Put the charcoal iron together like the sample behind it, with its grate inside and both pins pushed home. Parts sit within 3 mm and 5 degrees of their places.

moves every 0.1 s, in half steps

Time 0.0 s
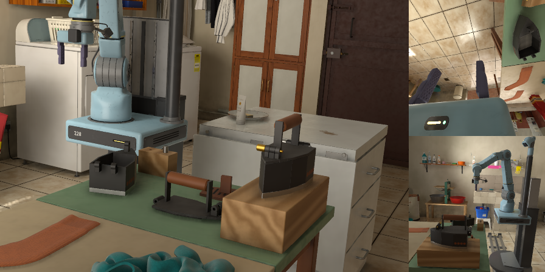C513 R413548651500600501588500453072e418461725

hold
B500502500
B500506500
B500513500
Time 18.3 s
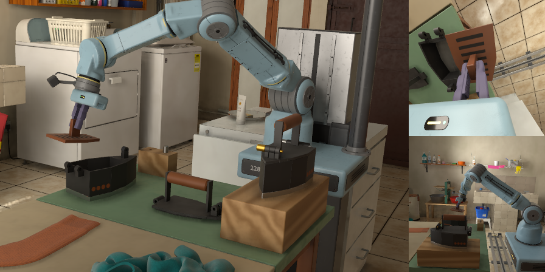C513 R418583603476593473425500566011e506507605

hold
hold
R511500493497500503500
R524500481494500506500
R542500464488500509500
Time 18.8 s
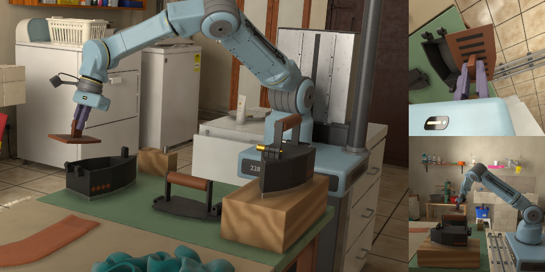C513 R420584601474592471425500566011e508505605

R557502452483500513500
R567502447482500515500e560464485
R567504447483500513500
R550514460488500511500
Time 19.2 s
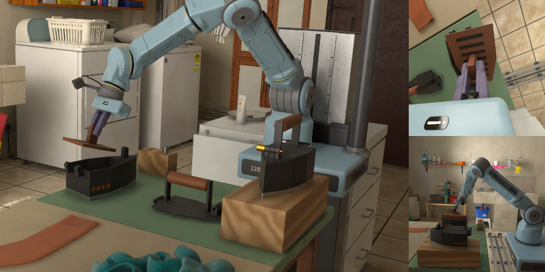C513 R434584590465585460425501566011e520498602

R529520478491500507500
R512524489
R503520497
R500512500
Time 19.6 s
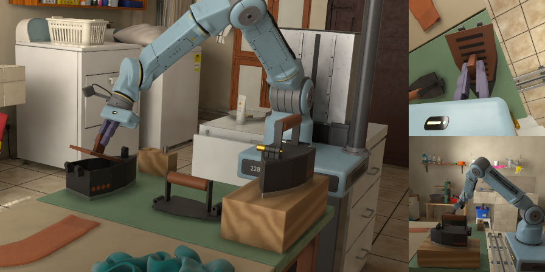C513 R437589587463582457425501566011e521498600

hold
hold
hold
R502504501
R503512503
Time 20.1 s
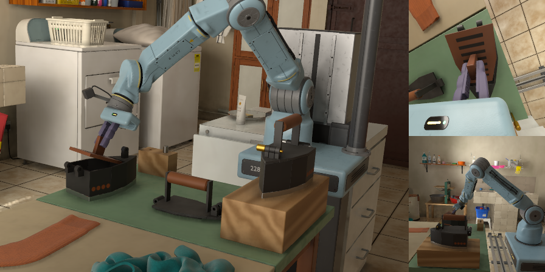C513 R438590587463582456425501566011e521499600

R504522506
R504530506
R505538504
R503540503501498498500
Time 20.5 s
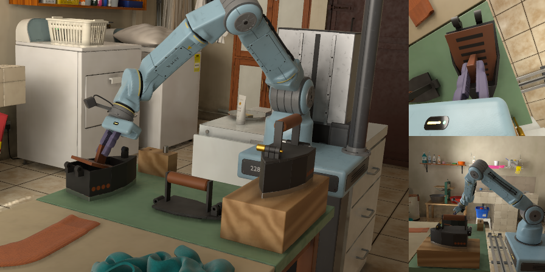C513 R438597588463582456425501566011e519502598

R498534499510498489500
R496528494519500481500
R493526491524500479500
R494526494524500479500
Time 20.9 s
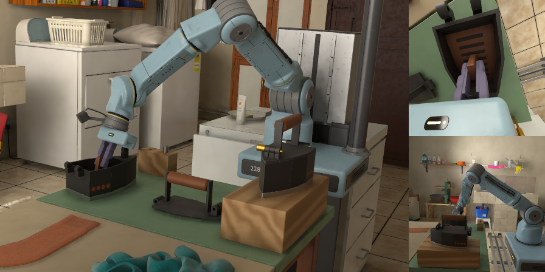C513 R438604587473591467424501565011e516509595

R495522496522500480500
R495518496518500485500
R497514497512500491500
R499510497506500496500
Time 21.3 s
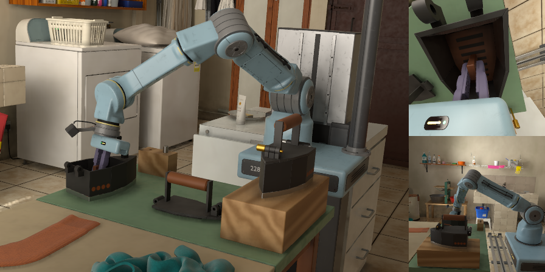C513 R437609586484597480425501566011e514517591

hold
hold
hold
R500502500500500500512
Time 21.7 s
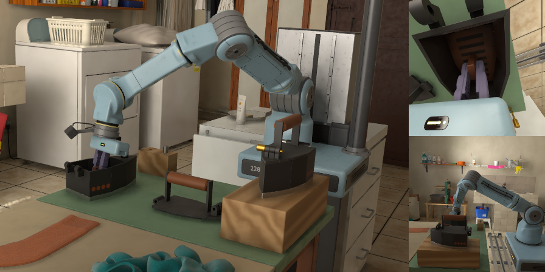C513 R437609586485597481425501566011e514517590

hold
hold
hold
R499498502
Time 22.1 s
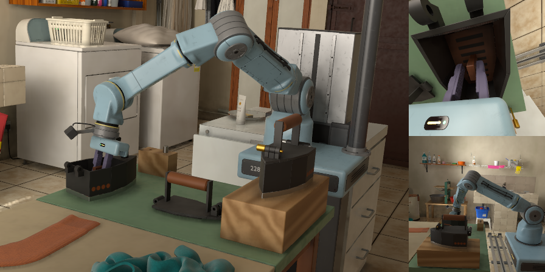C513 R437610586485597481425501566024e514517590

R497492503
R497472503
R497442503
R521436488497492497524
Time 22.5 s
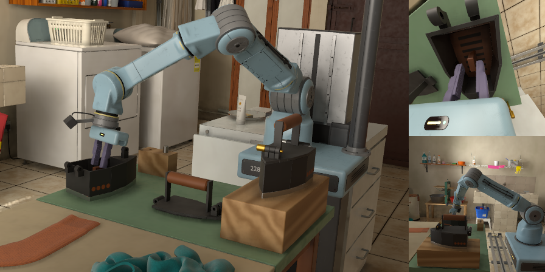C513 R436601586485597481424501565024e515514592

R563458467490480492500
R592480450486470491500
R599484448484468490500
R602484447484466490500
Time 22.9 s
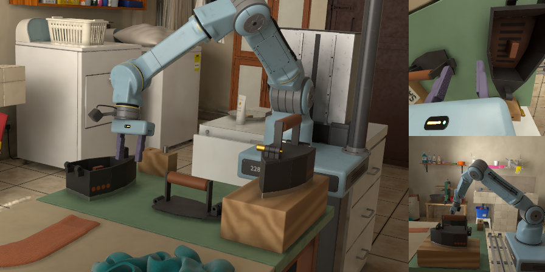C513 R456596576497595469412512547048e524502595

R602484447484466490500
R602484447484466490500e538464511
R601484449484468490500
R598484450486468491500
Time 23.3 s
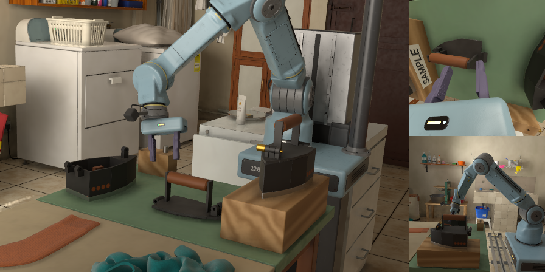C513 R478592565512590459405522522048e532493598

R594482450486468491500
R579486458488474492500
R554492473492482493500
R531496485489468507500
